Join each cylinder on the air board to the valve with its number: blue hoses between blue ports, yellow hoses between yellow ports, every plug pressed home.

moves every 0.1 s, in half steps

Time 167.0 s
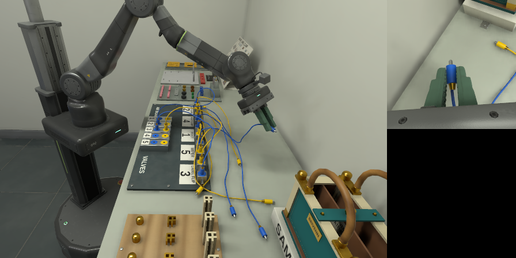C532 R564594410552575460423522440012e457507462

R373486534539518510500
R371498533540518512500
R371502533540518512500
R373504534543520511500
R373504536545520509500
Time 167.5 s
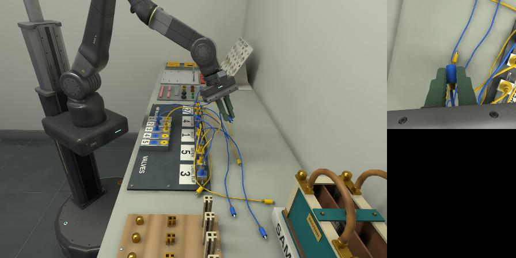C532 R530593420541590483412533465012e435492464

R373504536545520507500
R373502536546522503500
R373502536547524501500
R375502534547526501500
R377504535547528499500
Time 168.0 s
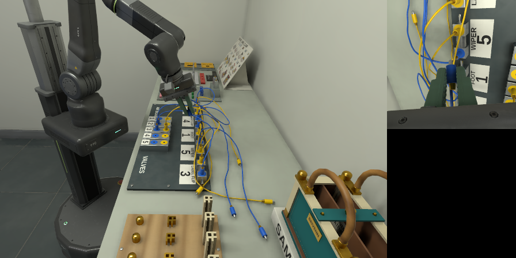C532 R497594429539591514408539501012e413484464

R379508535547532497500
R381520533549536498500
R387534533551538500500
R402560529552540506500
R422584525553536513500
